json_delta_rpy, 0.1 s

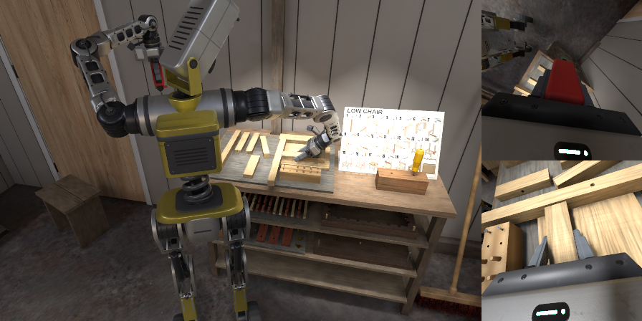R 360 -484 806, 30 71 -64, 91 -41 -3, 45. L 479 116 1226, 0 -2 -100, 100 1 0, 42. Base. Camera -902 -38 1620, 84 -11 -53, -16 -99 -4

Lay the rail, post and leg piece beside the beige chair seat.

{"right": {"position": {"x": 0.2, "y": 0.0, "z": 0.5}, "grip": 0.32}, "left": {"grip": 0.29}}
